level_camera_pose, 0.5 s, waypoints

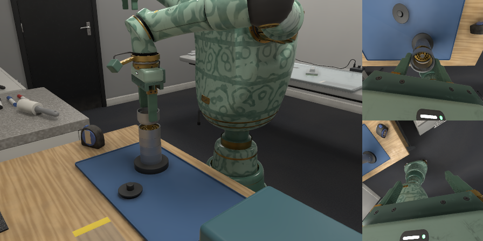R -185 10 1148, 0 100 0, -42 0 91, 110. L -86 265 725, 0 100 0, -43 0 90, 57. Base. Camera 426, 0 37 93, 100 0 0
R454502537500600500458500591110 L479566431500600500457500590057 B500500500

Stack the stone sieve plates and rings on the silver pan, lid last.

R454503537500600500458500591110 L479568431500600499458500591047
